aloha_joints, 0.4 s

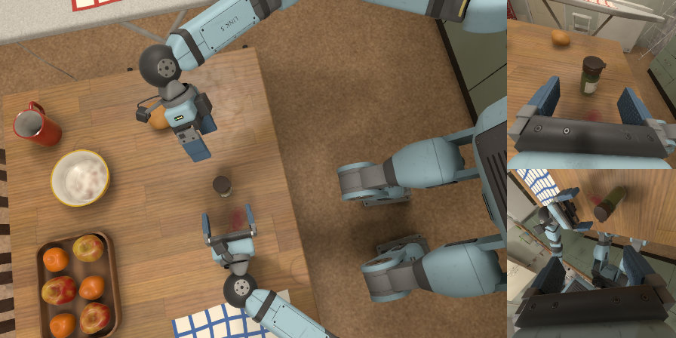R joints 64 44 -62 80 -65 87 -144, 651 -265 227, -24 67 -70, -18 -74 -64, 94. L joints 45 9 -59 66 116 -45 100, 643 -113 92, 0 -98 -21, -100 0 -1, 94. Torso joints 277. Camera 583 -34 920, -3 -21 -98, -98 21 -1
[0.790, 0.155, -1.033, 1.159, 2.026, -0.783, 1.739, 1.00, 1.123, 0.768, -1.078, 1.388, -1.140, 1.516, -2.510, 1.00, 0.277]

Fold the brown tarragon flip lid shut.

[0.795, 0.204, -1.022, 1.220, 2.027, -0.797, 1.774, 1.00, 1.124, 0.766, -1.078, 1.386, -1.141, 1.518, -2.510, 1.00, 0.277]
